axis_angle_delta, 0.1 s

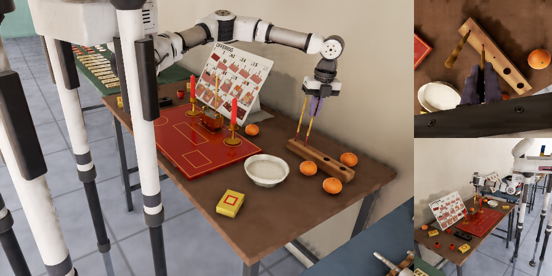R 688 -370 174, -3 6 -100, 64 -76 -7, 6. Base. Camera -311 -653 631, 69 52 -50, 60 -80 1

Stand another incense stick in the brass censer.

position: 0.2 0.0 2.8; rotation: -0.22 0.98 -0.04 0.2; gripper: 0.0
base: 0.0 0.0 0.0
